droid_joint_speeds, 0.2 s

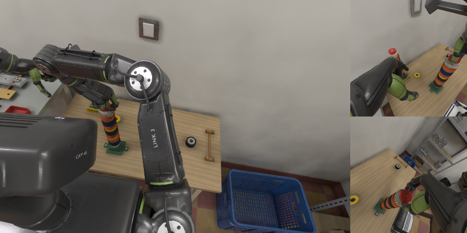R joints 123 -15 -106 72 119 -115 165, 390 66 330, 0 0 -100, 6 -100 0, 32, tips 15 21 124, 24 70 125, 6 68 125, -10 43 56, -22 42 51. L joints 63 73 -40 108 106 -72 23, 437 261 337, -17 -47 -87, -94 35 0, 48, tips 15 -4 125, 15 -90 126, 6 -43 74, -10 -41 66, -22 -39 59. Torso joints 373. Base. Camera -17 -174 868, 61 -3 -79, 11 -99 13

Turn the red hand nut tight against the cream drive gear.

[0.01, -0.03, -0.03, -0.05, 0.07, -0.01, 0.10, 0.81, 0.001, -0.018, 0.009, 0.001, 0.009, 0.004, 0.000, 0.012, 0.008, 0.000, 0.000, 0.000, 0.000, 0.000, 0.000, 0.00, 0.00, 0.00, 0.00, 0.00, 0.00, 0.00, 0.51, 0.000, 0.000, 0.000, 0.000, 0.000, 0.000, 0.000, 0.000, 0.000, 0.000, 0.000, 0.000, 0.000, 0.000, 0.000, -0.001, 0.000, 0.000, 0.00]
